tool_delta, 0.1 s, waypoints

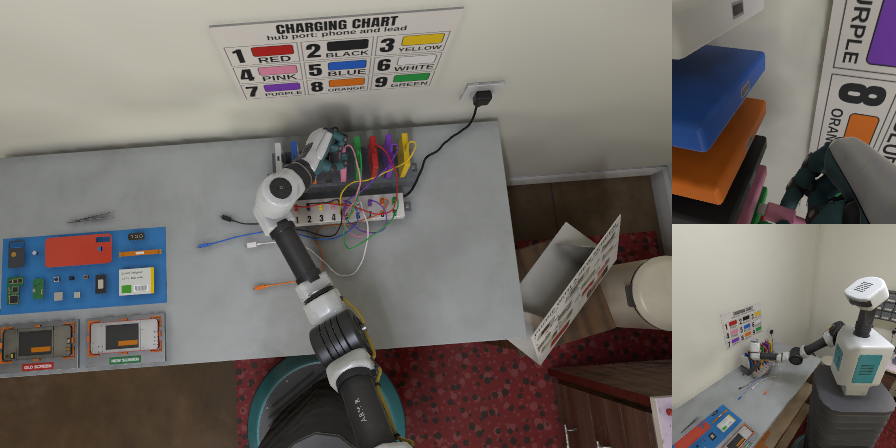R 18 1085 351, 83 55 12, -9 -9 99, 1, tips 17 35 106, 19 57 107, 6 45 62, -10 43 56, -22 42 51. Base. Camera 2091, -1 99 17, 100 1 0

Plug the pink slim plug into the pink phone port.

R500499500501499500499t501511494i502489494m500499501r500499500l500500500 B500500500
